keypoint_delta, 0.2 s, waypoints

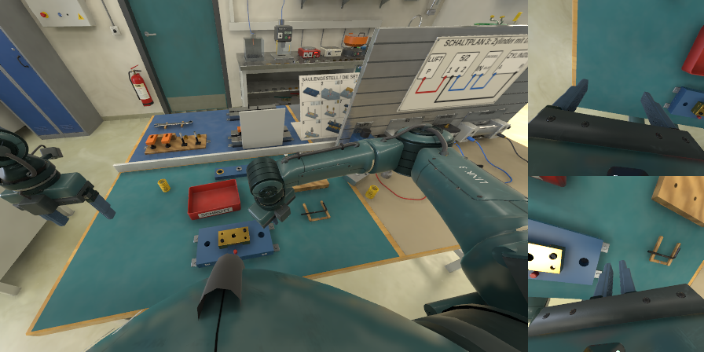R 38 439 271, 18 97 18, 73 -26 64, 13. L -429 369 230, 0 100 0, 98 0 17, 95. Base. Head -10 45. Camera 519, 0 71 71, 100 0 0

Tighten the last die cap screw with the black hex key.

R538510502504497519491492529 L500500500501500500501500500 B500500500
